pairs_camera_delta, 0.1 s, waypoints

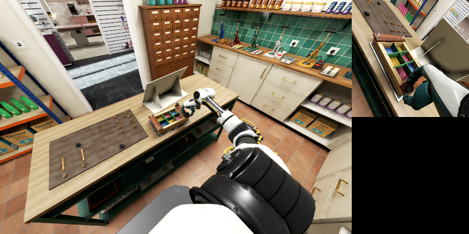R 86 -24 857, 0 69 72, -89 -34 32, 34, tips 15 23 124, 23 71 125, 6 72 125, -10 40 61, -22 40 54. Base. Head -40 46. Camera 693, 0 -69 -72

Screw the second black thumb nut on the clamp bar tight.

position x=+6 y=+16 z=-15 rotation rx=-0.2 ry=+0.3 rz=+0.6 grip=+1 thumb thumb_x=+0 thumb_y=+0 thumb_z=+0 index index_x=+0 index_y=+0 index_z=+0 middle middle_x=+0 middle_y=+0 middle_z=+0 ring ring_x=+0 ring_y=+0 ring_z=+3 little little_x=+0 little_y=+1 little_z=+2 | base forward=-1 left=+0 turn_left=-0.1 | head pan=+0.7 tilt=-0.3
